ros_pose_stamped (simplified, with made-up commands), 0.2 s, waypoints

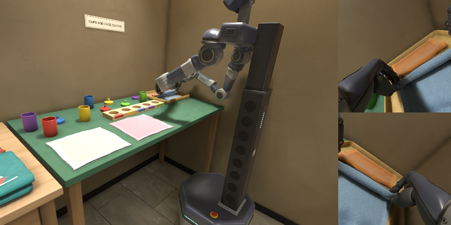R 620 -233 65, 27 5 -96, 96 0 28, 8, tips 12 37 125, 22 51 126, 4 69 125, -13 53 121, -28 55 109. L 621 -33 67, 28 -5 -96, -96 0 -28, 4, tips 15 -35 125, 21 -54 125, 4 -55 126, -13 -47 122, -27 -49 109. Base. Camera -379 1089 417, 59 -74 -33, -77 -64 7
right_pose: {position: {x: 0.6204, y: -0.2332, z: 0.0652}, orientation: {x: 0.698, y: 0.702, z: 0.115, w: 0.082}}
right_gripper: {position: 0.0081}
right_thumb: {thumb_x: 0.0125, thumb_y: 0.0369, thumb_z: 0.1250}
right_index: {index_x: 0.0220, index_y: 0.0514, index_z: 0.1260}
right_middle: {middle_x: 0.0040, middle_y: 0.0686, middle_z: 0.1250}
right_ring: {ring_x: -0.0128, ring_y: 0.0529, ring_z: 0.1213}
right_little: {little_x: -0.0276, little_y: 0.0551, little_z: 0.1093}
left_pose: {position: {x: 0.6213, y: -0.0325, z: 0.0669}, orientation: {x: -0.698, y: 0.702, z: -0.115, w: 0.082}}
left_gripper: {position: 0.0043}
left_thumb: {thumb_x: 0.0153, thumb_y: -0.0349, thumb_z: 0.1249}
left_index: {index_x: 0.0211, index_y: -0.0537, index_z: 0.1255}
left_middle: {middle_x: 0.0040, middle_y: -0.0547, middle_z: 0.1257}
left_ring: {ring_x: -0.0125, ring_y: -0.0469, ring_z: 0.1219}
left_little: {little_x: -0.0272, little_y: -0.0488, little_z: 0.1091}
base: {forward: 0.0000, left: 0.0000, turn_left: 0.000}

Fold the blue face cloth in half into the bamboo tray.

right_pose: {position: {x: 0.6082, y: -0.2313, z: 0.0605}, orientation: {x: 0.695, y: 0.702, z: 0.125, w: 0.094}}
right_gripper: {position: 0.0000}
right_thumb: {thumb_x: 0.0152, thumb_y: 0.0425, thumb_z: 0.1238}
right_index: {index_x: 0.0212, index_y: 0.0470, index_z: 0.1244}
right_middle: {middle_x: 0.0040, middle_y: 0.0683, middle_z: 0.1250}
right_ring: {ring_x: -0.0128, ring_y: 0.0528, ring_z: 0.1213}
right_little: {little_x: -0.0275, little_y: 0.0551, little_z: 0.1093}
left_pose: {position: {x: 0.6084, y: -0.0308, z: 0.0607}, orientation: {x: -0.696, y: 0.700, z: -0.125, w: 0.096}}
left_gripper: {position: 0.0000}
left_thumb: {thumb_x: 0.0149, thumb_y: -0.0377, thumb_z: 0.1239}
left_index: {index_x: 0.0209, index_y: -0.0516, index_z: 0.1248}
left_middle: {middle_x: 0.0042, middle_y: -0.0537, middle_z: 0.1254}
left_ring: {ring_x: -0.0125, ring_y: -0.0468, ring_z: 0.1219}
left_little: {little_x: -0.0271, little_y: -0.0488, little_z: 0.1091}
base: {forward: -0.0005, left: 0.0001, turn_left: 0.000}
